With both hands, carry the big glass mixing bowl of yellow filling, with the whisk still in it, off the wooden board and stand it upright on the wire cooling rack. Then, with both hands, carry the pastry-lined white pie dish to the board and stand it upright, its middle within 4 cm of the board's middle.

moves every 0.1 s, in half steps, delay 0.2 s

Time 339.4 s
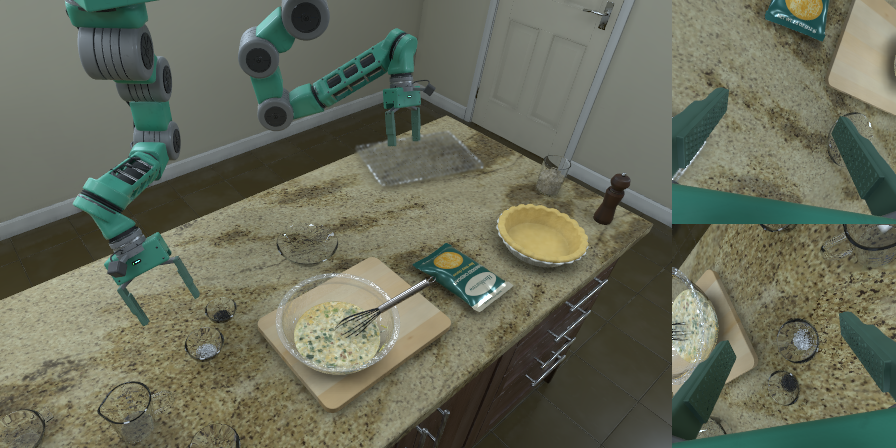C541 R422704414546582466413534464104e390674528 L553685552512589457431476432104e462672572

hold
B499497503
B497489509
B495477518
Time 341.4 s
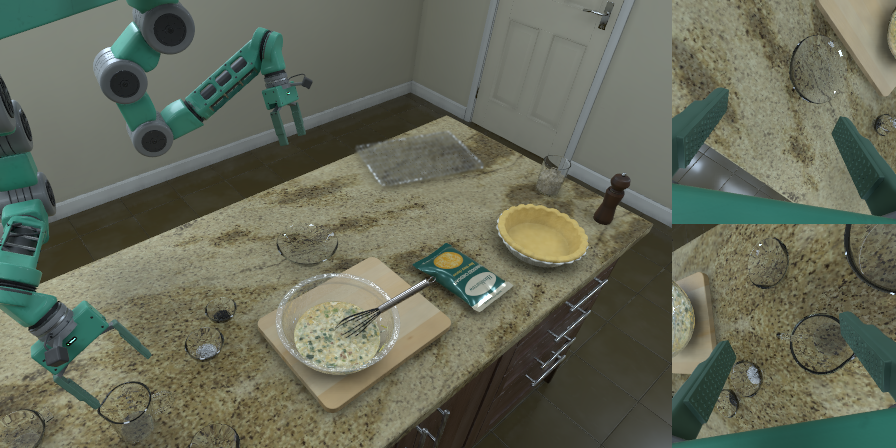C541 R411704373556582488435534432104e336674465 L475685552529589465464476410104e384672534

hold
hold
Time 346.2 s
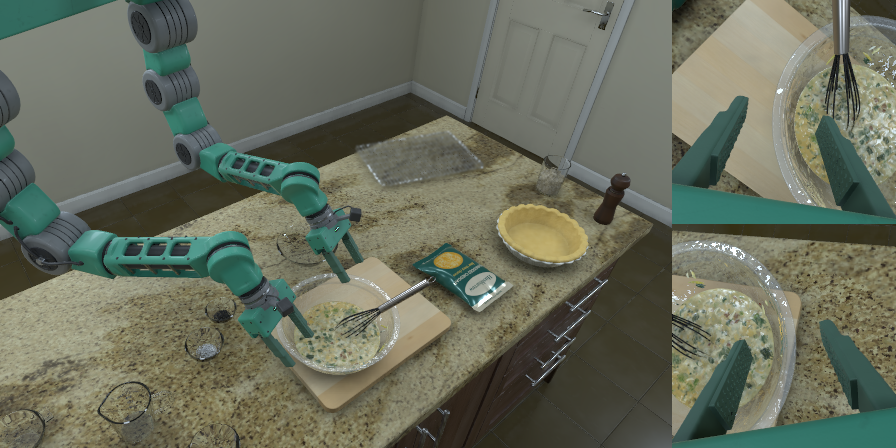C541 R489717399554581477456504410066e364680435 L518717455551581471455497411066e414682534

R529542487498502499500 L527542486
R522534489 L520532488
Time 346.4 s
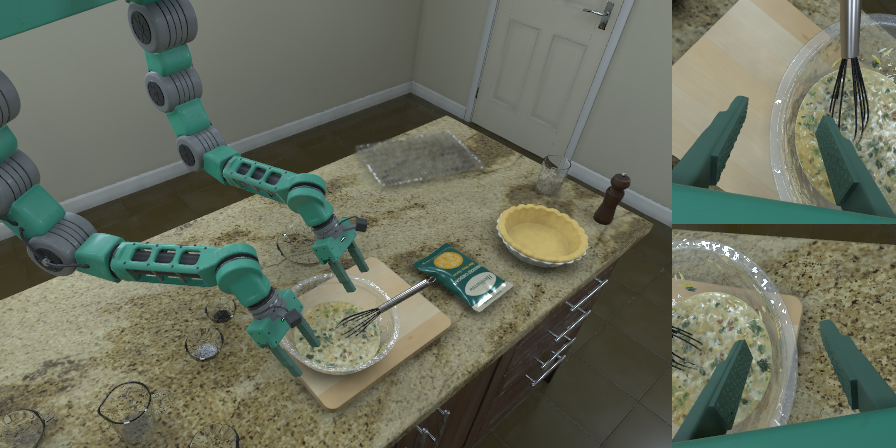C541 R493723397554581477456504410066e367679434 L521723453551581471455497411066e417681532

R515522494 L513522493
L507510495
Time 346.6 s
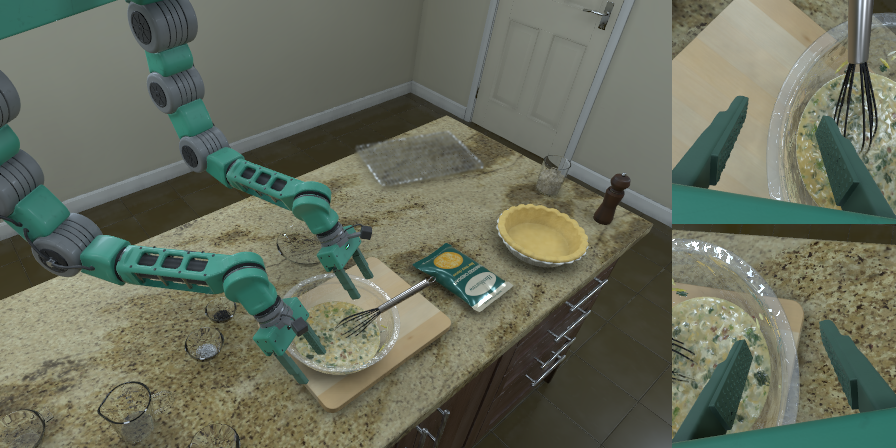C541 R497728396554581476455503411066e370679434 L524728451551581471455497411066e419681530

R501502498
hold
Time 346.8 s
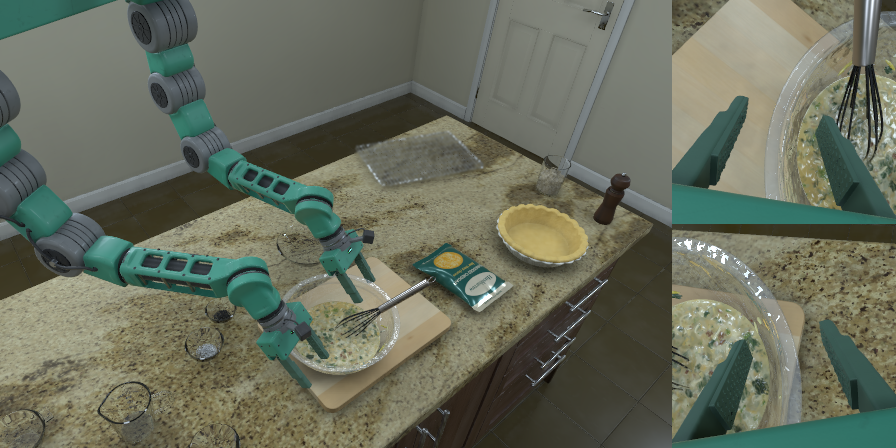C541 R498729395554581476455503411066e372679433 L526730451551581471455497411066e420681529

hold
R500500500500500500460 L500500500500500500460
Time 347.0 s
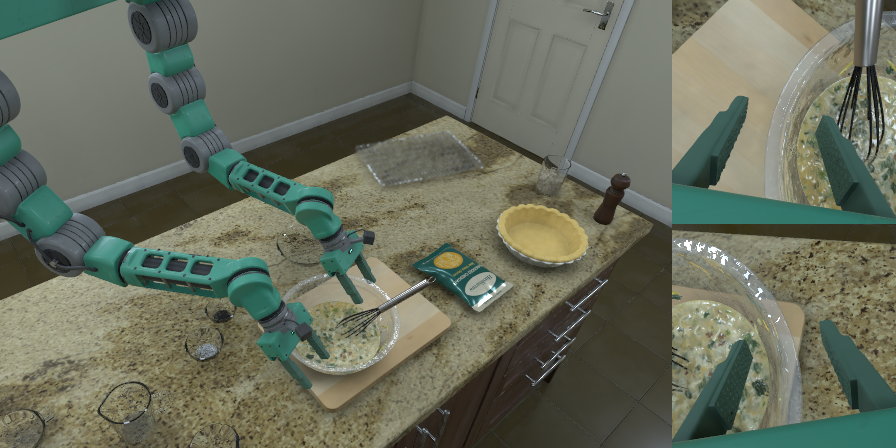C541 R498730395554581476455503411066e372679433 L526730451551581471455497411066e420681529

R502500501500500500460 L500500500500500500460
R500500500500500500460 L500500500500500500460
hold
R500500500
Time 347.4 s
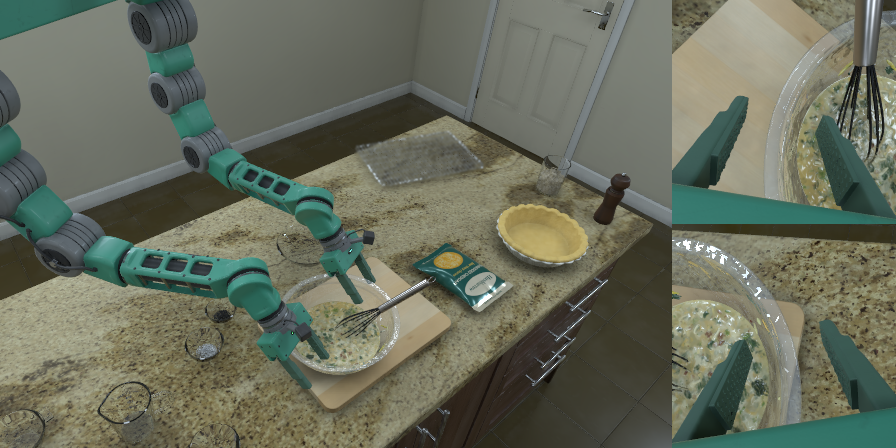C541 R498730395554581476455503411066e372679433 L526730451551581471455497411066e420681529

R500500500500500500460 L500500500500500500460
R500500500500500500460 L500500500500500500460
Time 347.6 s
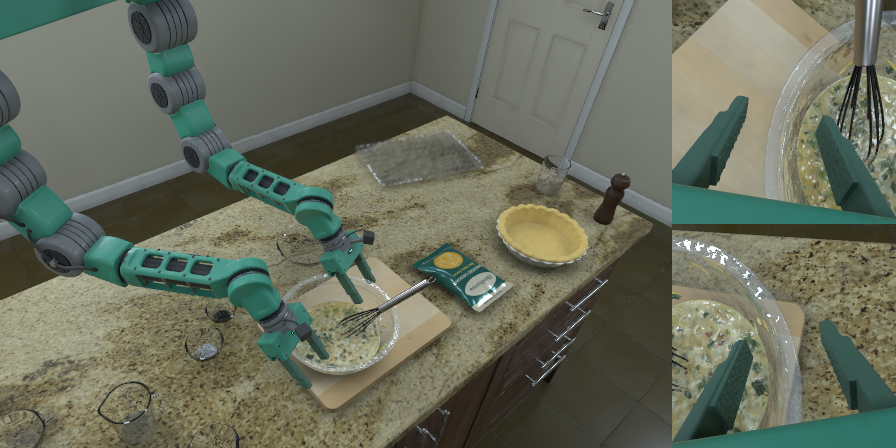C541 R498730395554581476455503411062e372679433 L526730451551581471455497411064e420681529

R500500500500500500460 L500500500500500500460
R500500500500500500463 L500500500500500500461
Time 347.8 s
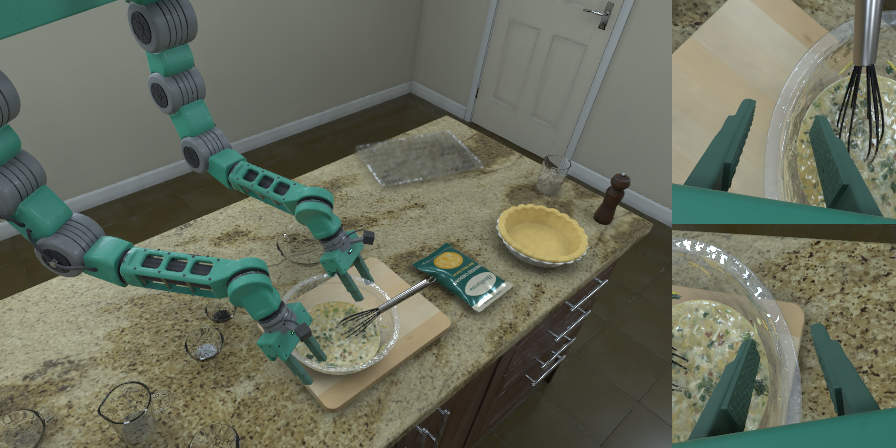C541 R498730395554581476455503411046e372679433 L526730451551581471455497411048e420681529

hold
hold
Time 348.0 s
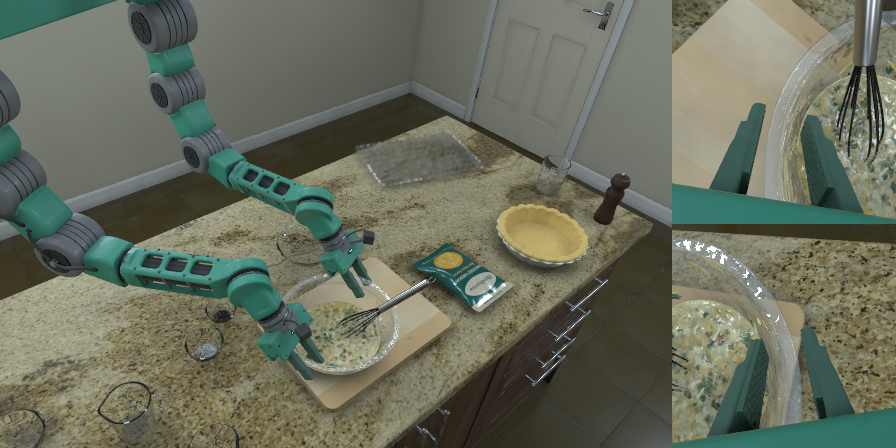C541 R498730395554581476455503411028e372679433 L526730451551581471455497411030e420681529

hold
hold
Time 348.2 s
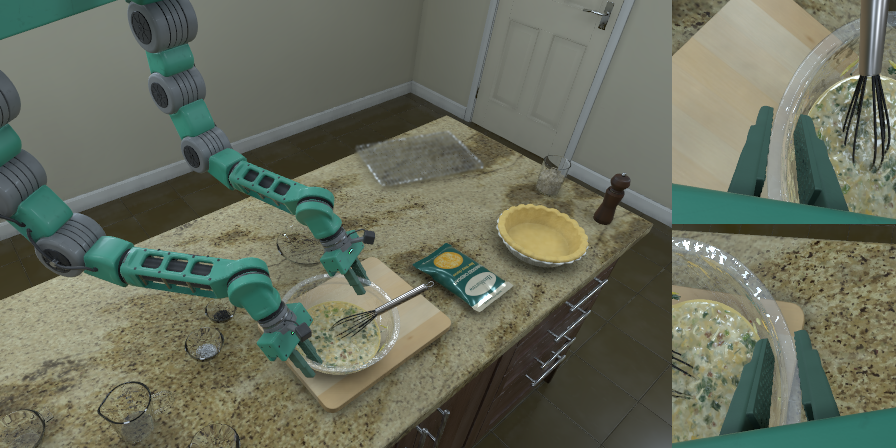C541 R498730395554581475455503411021e372679433 L526730451551581471455497411021e420681529

hold
R500498503 L498496496501500498500
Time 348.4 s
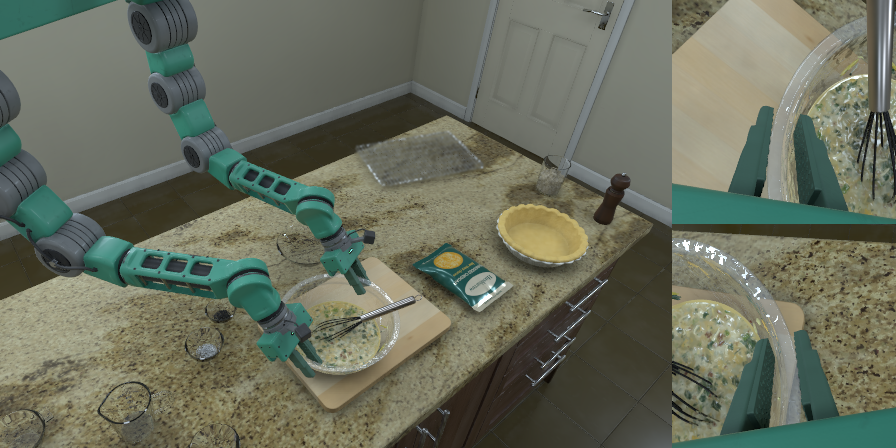C541 R498730395554581476455504411021e372679433 L526730451551581471455496411021e420681529

R500486503 L498486496
R500472503 L500472497
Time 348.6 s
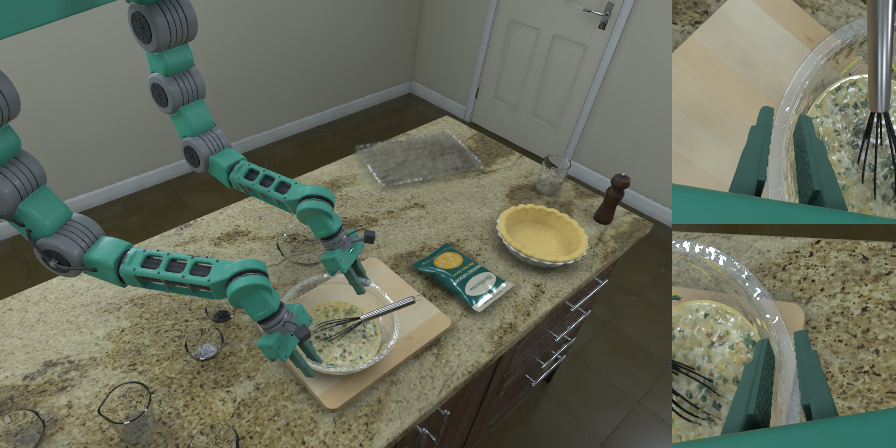C541 R498730395554581476455505411020e372679433 L526730451551581470455495411020e420681529

R502450501 L500450497
R508426499 L508424494
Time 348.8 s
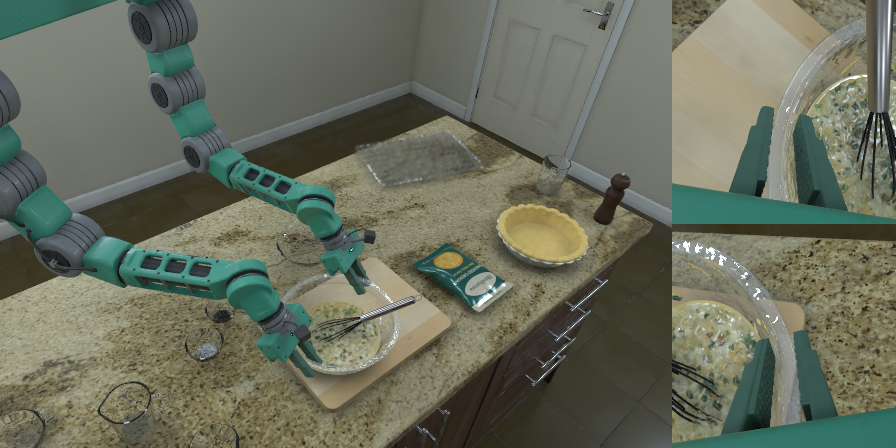C541 R498730395554581477454505411020e372679433 L526730451550581470455495411020e420681530

R514410496 L512408492
R510408498 L509408495
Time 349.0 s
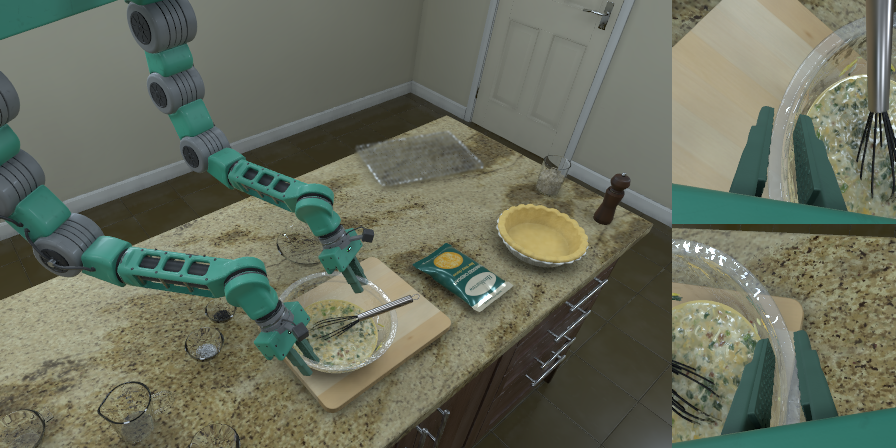C541 R496728395553582477454505411020e372679433 L524728452549582470455494411020e420681530

R508412499 L505412497
R508420499 L507422495
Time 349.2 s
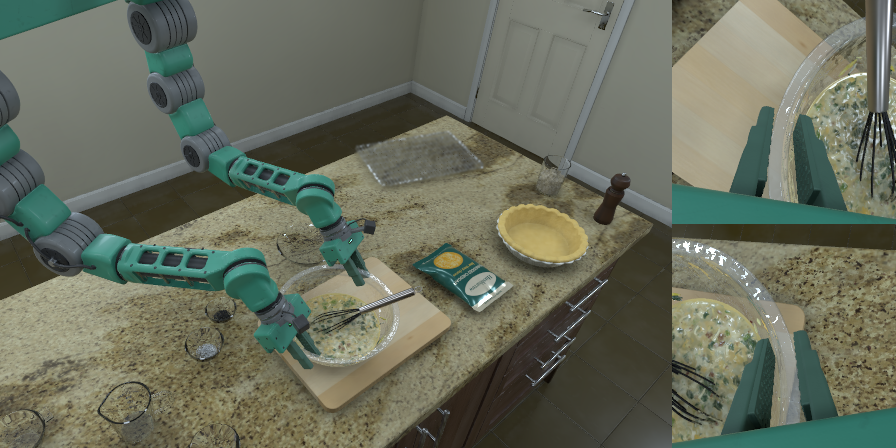C541 R497721395554581477454505411020e372678433 L525721451549582470455494411020e421680529

R508442499 L507442495
hold
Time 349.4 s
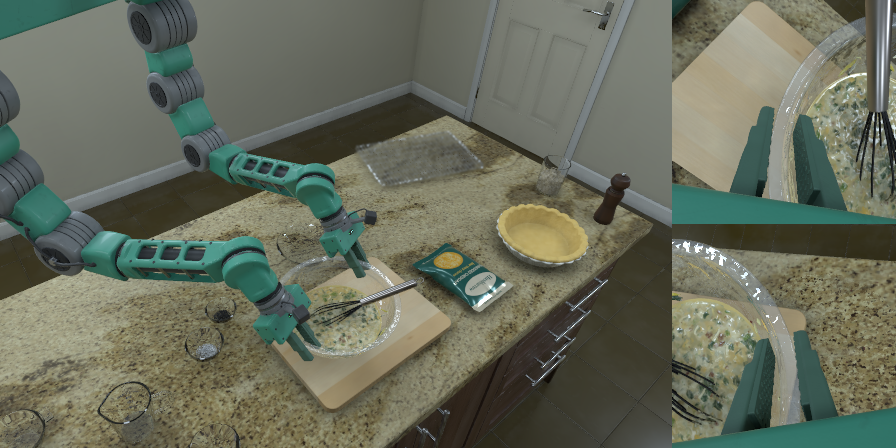C541 R497716395554581477455505411020e373677433 L525716451549581470455494411020e421679529

L505482497
hold
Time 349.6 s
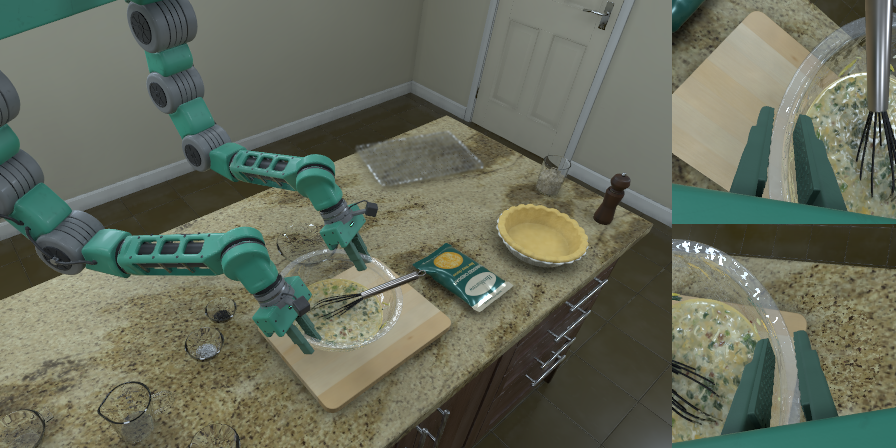C541 R497710395554581477455505411020e374676433 L525710451550581470455494411020e422679528

hold
B500502500
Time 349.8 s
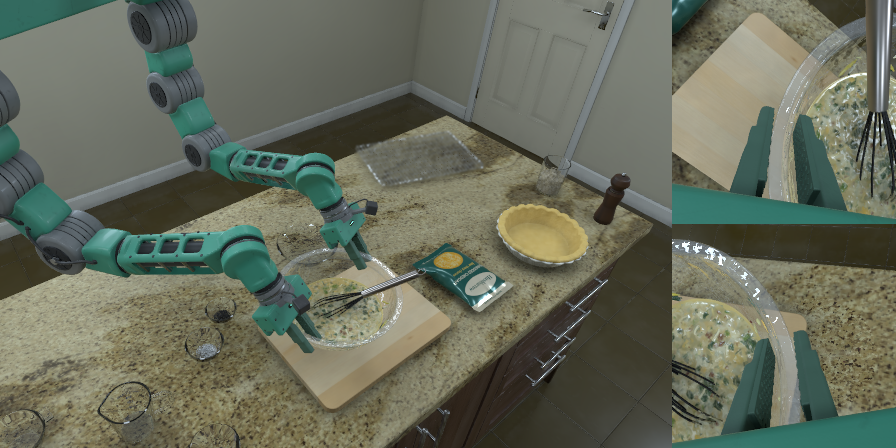C541 R497709395554581477454505411020e374676433 L525709451550581470455494411020e422679528

B500506501
R507482501 B501513503
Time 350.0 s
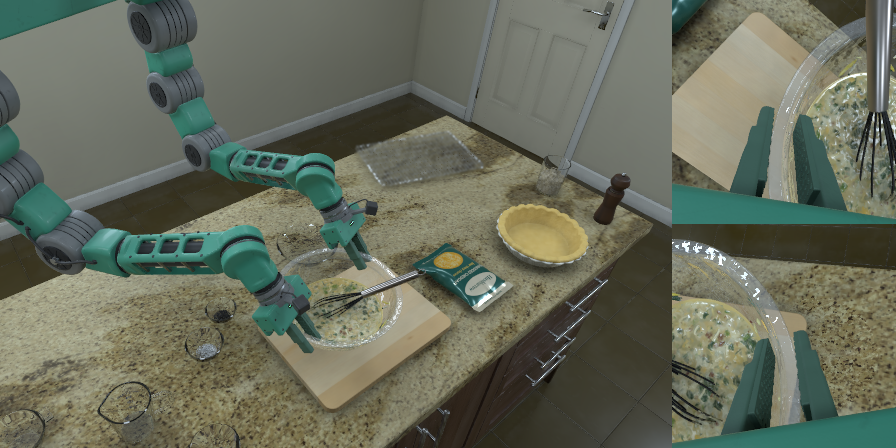C541 R497710395554581477454505411020e374676433 L525710451550581470455494411020e422679528

B501520505
B501526507
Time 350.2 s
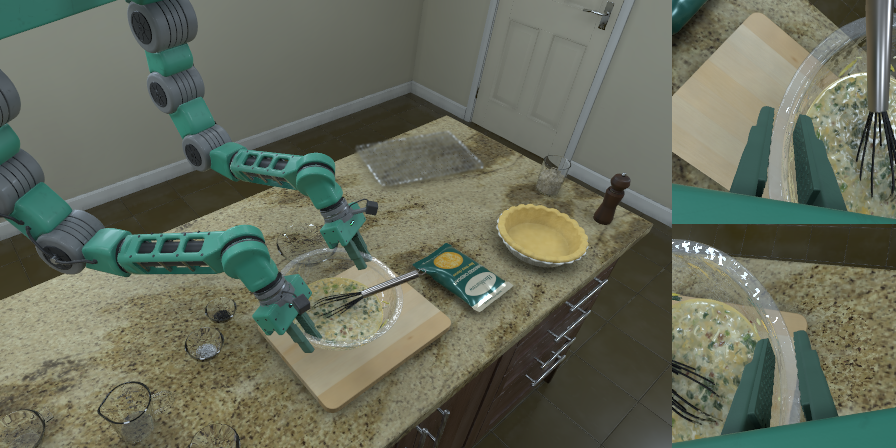C541 R497709396554581477454505411020e374676433 L525710452550581470455494411020e422679529

L506476499 B501532508
B501539510
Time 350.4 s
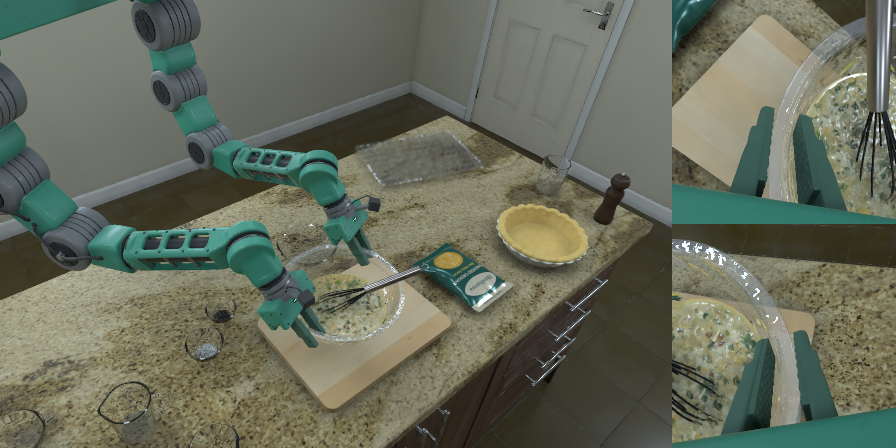C541 R500709400554581478455505411020e376676437 L527710456550581470456494410020e424679533

B501545511
B501550512
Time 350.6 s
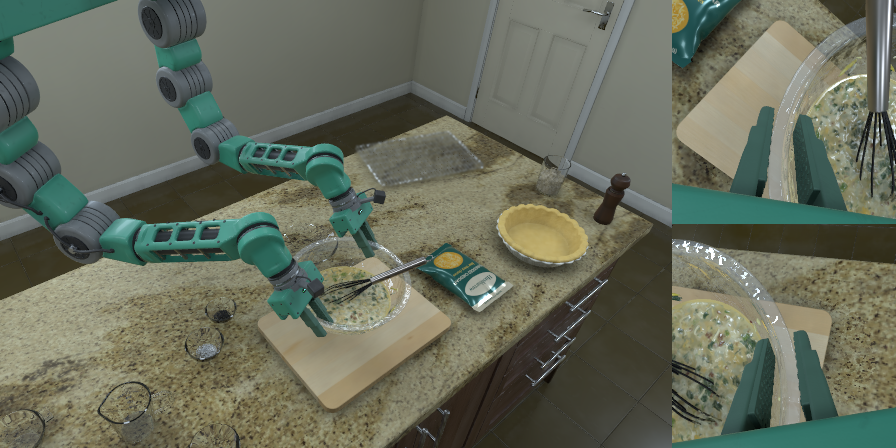C541 R504709407554581478456505410020e380676442 L531709464550581471457494410020e427679539

B501554513
B501559515
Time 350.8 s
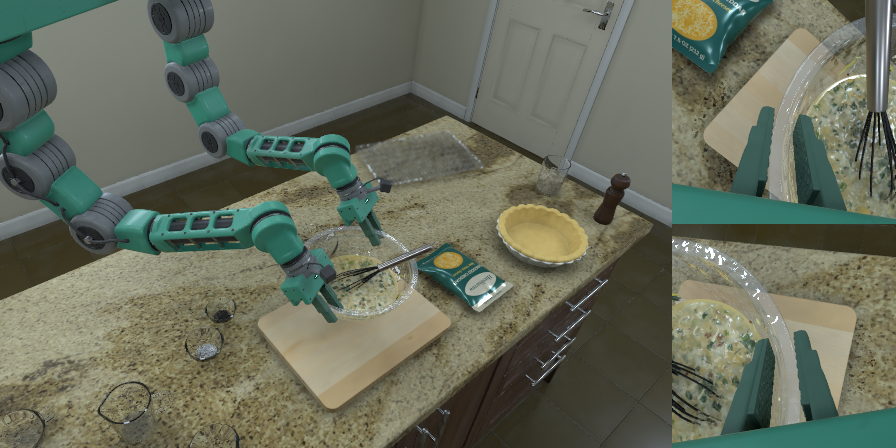C541 R508709414554581479457505410020e385676450 L534709471551581471458494409019e430679548

R506478502 B501564516
L508482499 B501568517
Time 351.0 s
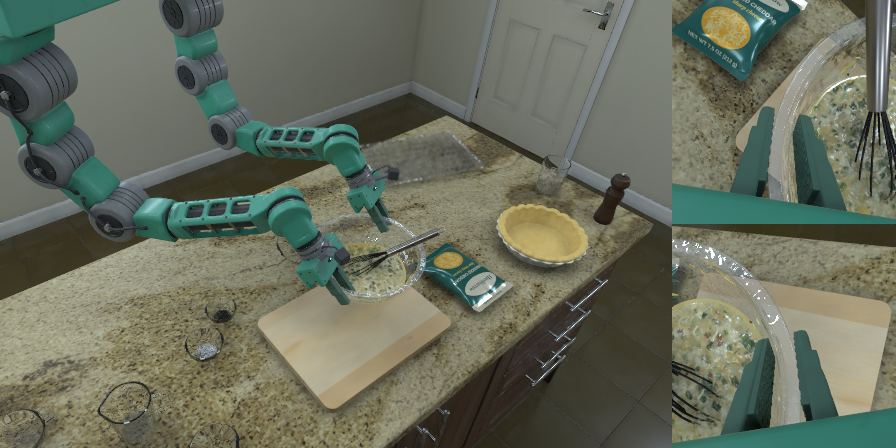C541 R517709429555581480459505409020e391676460 L541709487551581473460494408019e434679558

B501570518
R507482501496498499500 B501572518
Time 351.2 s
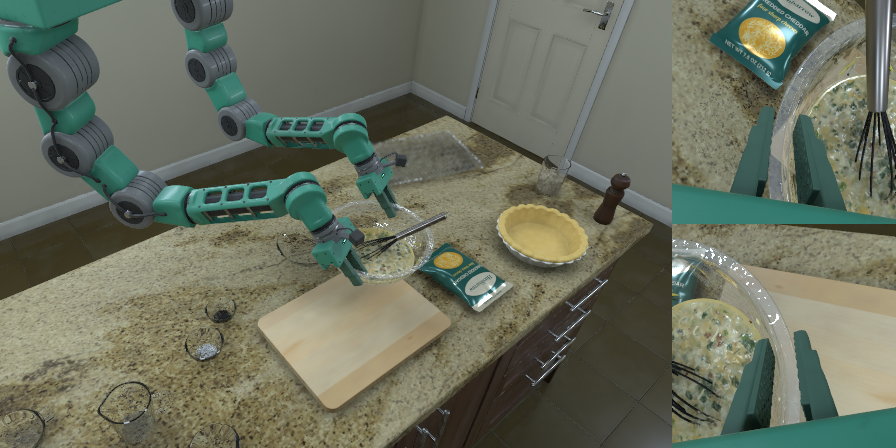C541 R524709444555581481461505408020e398676472 L548709502552581474462494408019e439679571

R507482501 B501573518
B501576519
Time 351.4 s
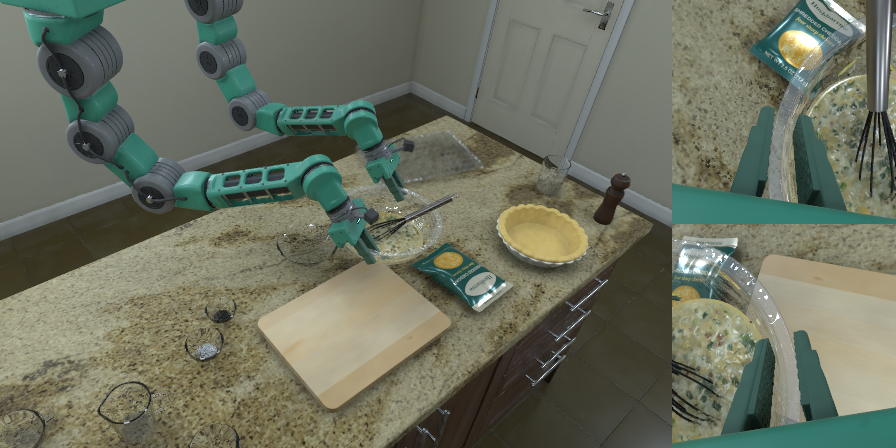C541 R532709461556581483464505407020e406676486 L554709520552581475465494407019e444679586

B501577519
B501576519
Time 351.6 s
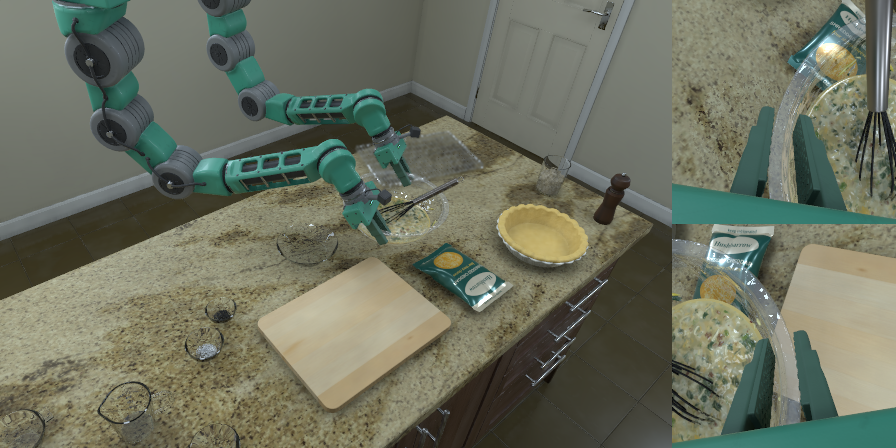C541 R540709478556581485466505406020e413676500 L561709538553581476467494406019e449679601

B501576519
B501575519
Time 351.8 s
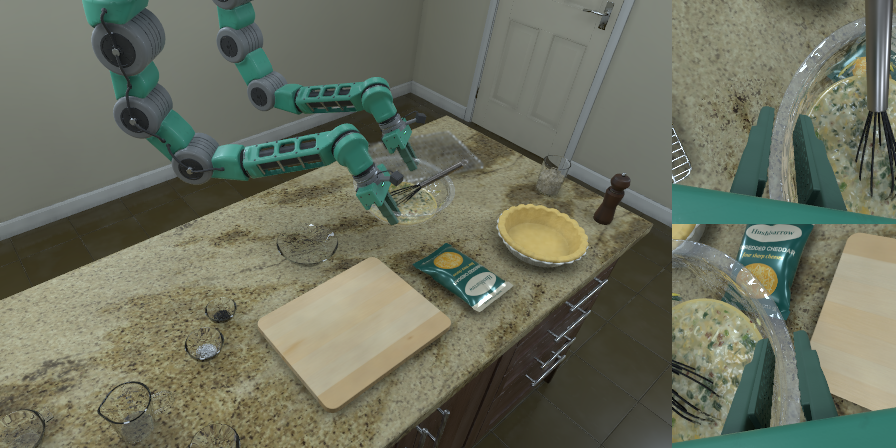C541 R547709493556581486468505405020e421676515 L566709553554581477469494405020e453679617

B501572518
B501570517
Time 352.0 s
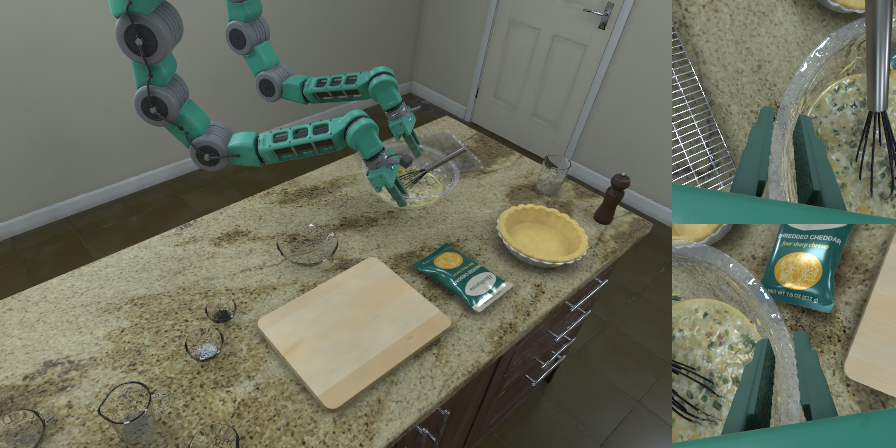C541 R556709516557581488472505404020e428676530 L573709576554581479472494404020e458679633

B501568517
B501564516
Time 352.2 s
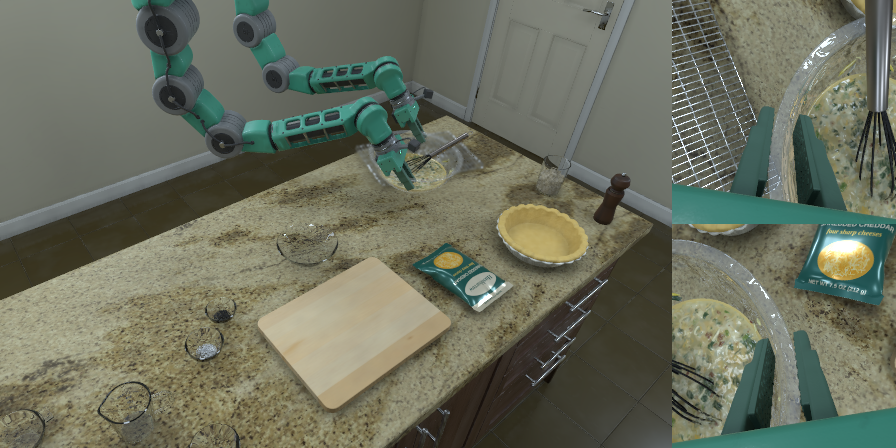C541 R561709530557581489474505404020e434676545 L577709591555581480474494404020e461679649

B501560515
B501555514
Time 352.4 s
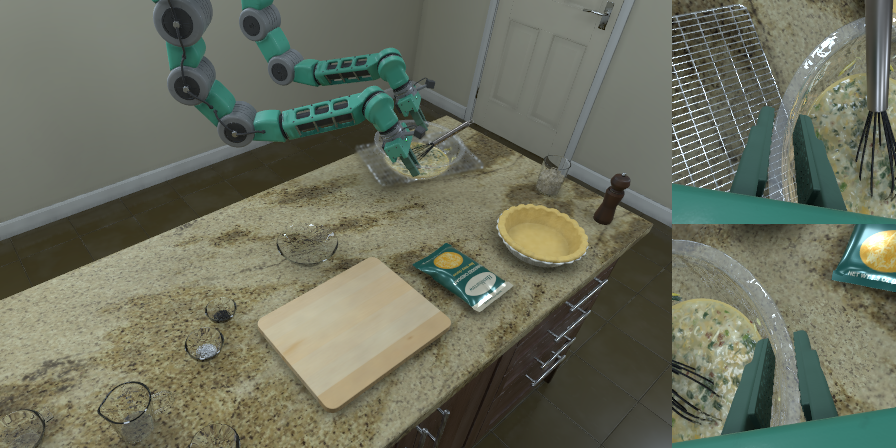C541 R568709552557581491477505403020e439676559 L582709613555581482477494403020e464679663

B501550512
B501545511
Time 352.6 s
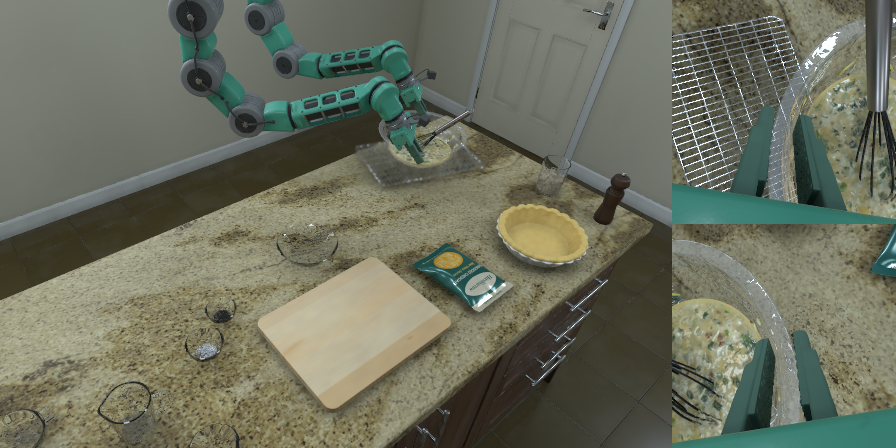C541 R573709567558581492479505402020e444676572 L585709629556581483480494402020e466679677

B501539510
B501533509
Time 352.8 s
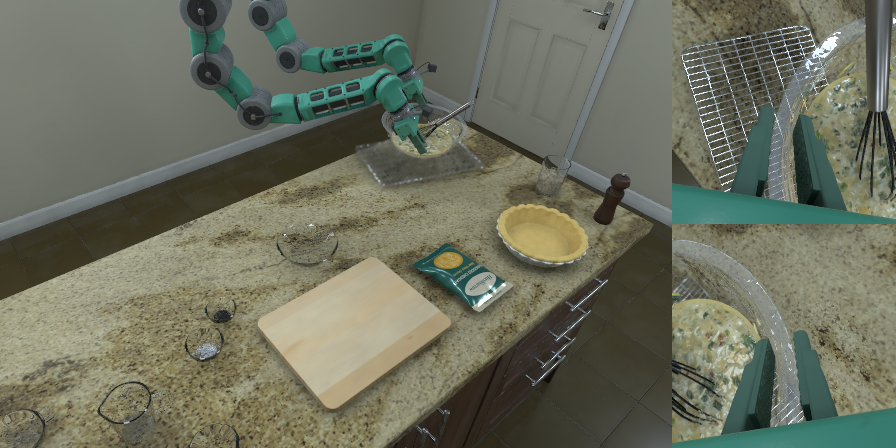C541 R576709580558581493481505402020e447676582 L588709642556581484481494402020e468679688

B501526506
B500520505
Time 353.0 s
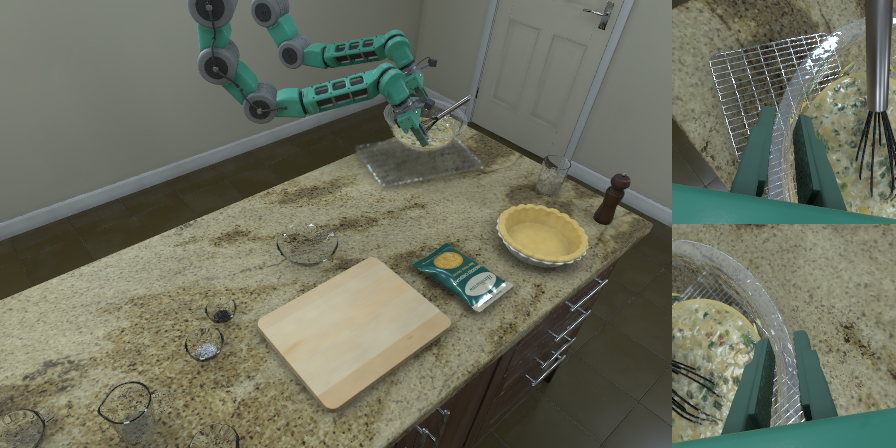C541 R579709591558581494482505402020e450676591 L590709653556581485483494402020e469679697

B500514503
hold
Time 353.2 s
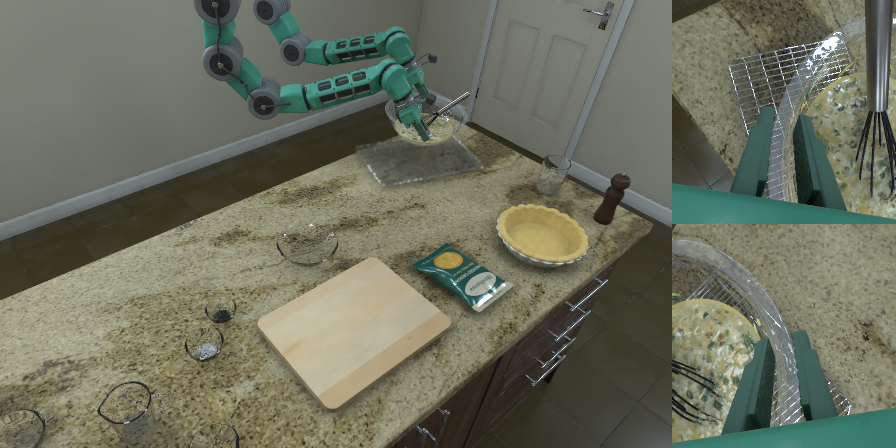C541 R581709598558581495483505402020e452676597 L591709660556581486484494402020e470679703

hold
hold
